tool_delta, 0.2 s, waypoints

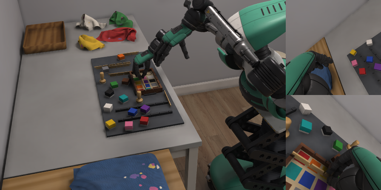R -42 867 1432, -8 100 1, -97 -8 -21, 0, tips 15 41 124, 24 53 126, 5 54 125, -10 43 56, -22 42 51. L 82 600 1110, 0 100 0, 97 0 24, 96, tips 15 12 123, 21 -106 124, 4 -106 125, -13 -107 122, -28 -104 102. Base. Camera 1721, -2 56 83, 100 4 0

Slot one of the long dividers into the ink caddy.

R500500506500499500501t503519492i498490496m500491495r500500500l501499500 B500500500
